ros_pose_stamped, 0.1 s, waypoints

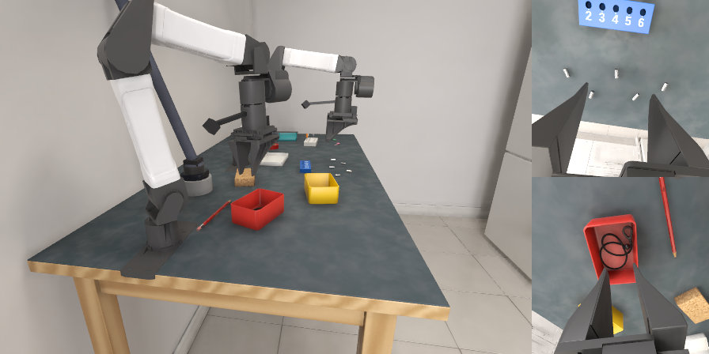R 209 -167 976, 2 1 -100, -95 32 -2, 30. L 398 293 968, -4 -2 -100, 2 100 -2, 75. Camera 372 -773 1171, -18 93 -32, 98 18 -2
right_pose: {position: {x: 0.2094, y: -0.1672, z: 0.9758}, orientation: {x: -0.585, y: 0.811, z: -0.001, w: 0.014}}
right_gripper: {position: 0.0304}
left_pose: {position: {x: 0.3976, y: 0.2934, z: 0.9681}, orientation: {x: -0.009, y: -1.000, z: 0.011, w: 0.018}}
left_gripper: {position: 0.0750}

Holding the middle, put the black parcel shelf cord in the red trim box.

finished: true
